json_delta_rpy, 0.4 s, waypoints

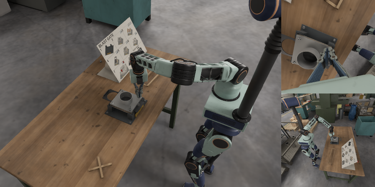R 496 134 97, 0 0 -100, -79 -61 0, 3. Base. Camera 6 1011 1140, 33 -61 -72, -88 -47 -1

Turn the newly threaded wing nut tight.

{"arm": {"rotation": {"roll": 0.1, "pitch": 0.0, "yaw": 46.4}, "grip": 0.31}, "base": {"forward": 0.0, "left": -0.3, "turn_left": 0.0}}
